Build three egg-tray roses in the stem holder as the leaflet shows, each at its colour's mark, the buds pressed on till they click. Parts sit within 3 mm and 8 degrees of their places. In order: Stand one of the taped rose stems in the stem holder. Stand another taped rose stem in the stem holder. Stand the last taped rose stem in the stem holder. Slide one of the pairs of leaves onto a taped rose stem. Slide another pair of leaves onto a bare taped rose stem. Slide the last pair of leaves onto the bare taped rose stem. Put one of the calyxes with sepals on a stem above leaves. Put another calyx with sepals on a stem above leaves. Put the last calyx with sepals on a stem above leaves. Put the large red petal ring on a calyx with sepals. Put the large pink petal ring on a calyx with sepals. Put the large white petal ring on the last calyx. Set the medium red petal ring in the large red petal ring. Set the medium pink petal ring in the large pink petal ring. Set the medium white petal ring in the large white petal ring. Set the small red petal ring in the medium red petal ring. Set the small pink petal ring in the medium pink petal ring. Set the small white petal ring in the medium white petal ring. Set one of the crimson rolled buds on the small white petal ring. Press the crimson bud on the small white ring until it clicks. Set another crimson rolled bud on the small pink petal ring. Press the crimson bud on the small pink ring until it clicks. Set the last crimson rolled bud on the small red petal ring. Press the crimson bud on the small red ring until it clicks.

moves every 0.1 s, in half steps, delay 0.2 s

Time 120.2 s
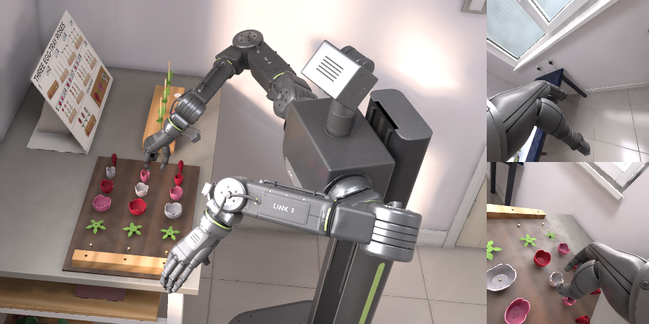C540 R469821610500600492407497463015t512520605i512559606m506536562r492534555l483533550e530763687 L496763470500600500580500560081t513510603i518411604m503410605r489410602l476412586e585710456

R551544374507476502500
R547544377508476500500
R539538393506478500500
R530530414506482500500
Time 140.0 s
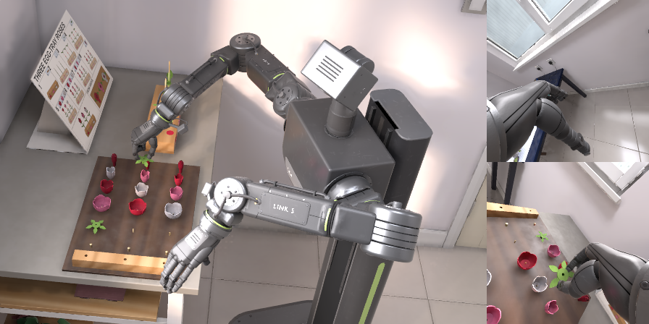C540 R459814618499600496406498465006t513525604i513551604m505537554r491536548l482535543e529762687 L496763470500600500580500560081t513510603i518411604m503410605r489410602l476412586e585710456

R512434631498546499500i501492498l500500499e585418509
R513438633498548499500i501491498e583428504
R515444634498548500500t501509497i501491497e578438499
R516452636498548500500t501510498i502490497
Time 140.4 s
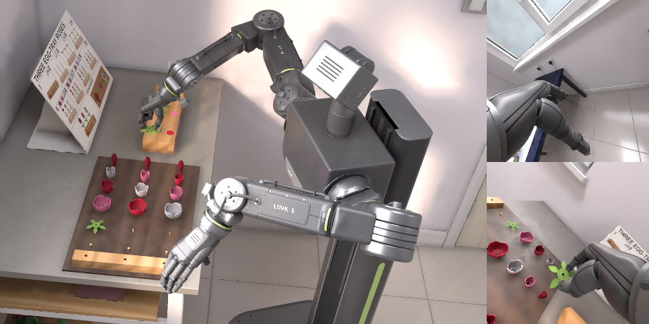C540 R461804640498600494400498491006t513526604i514550605m505538552r491536547l482535543e544745690 L496763470500600500580500560081t513510603i518411604m503410605r489410602l476412586e585710456

R514464639498548500500
R515474641498548499500
R515484643498548499500
R516490645498548499500
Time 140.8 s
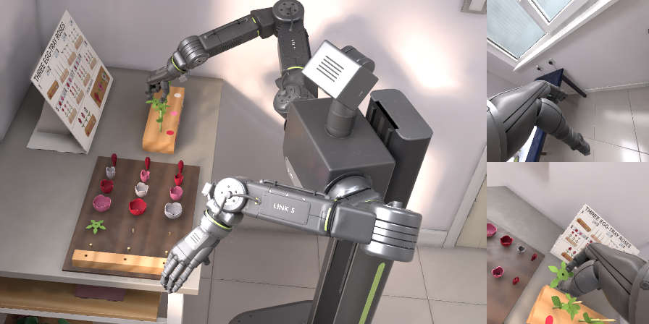C540 R463795662497600493402498518006t513526604i514550605m505538552r491536547l481535542e556736689 L496763470500600500580500560081t513510603i518411604m503410605r489410602l476412586e585710456

R514496645498548500500
R515498641500546500500
R513500625500540500500
R512500598500532500500
